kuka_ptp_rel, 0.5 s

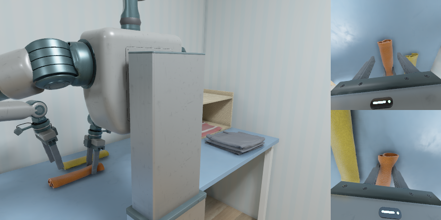R joints 58 28 -95 111 57 -72 -3, 450 -38 16, 0 17 -98, -100 1 1, 44. L joints 66 43 -92 124 67 -71 -9, 451 124 108, -1 -23 -97, 100 -1 0, 84. Torso joints 831. Base. Camera -556 467 563, 68 -70 -22, -71 -70 1

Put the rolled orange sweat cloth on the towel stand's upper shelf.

L: PTP_REL {A1 -3.64, A2 -4.17, A3 -1.74, A4 -4.56, A5 -4.63, A6 1.00, A7 0.88}
L: GRIP(81.3)
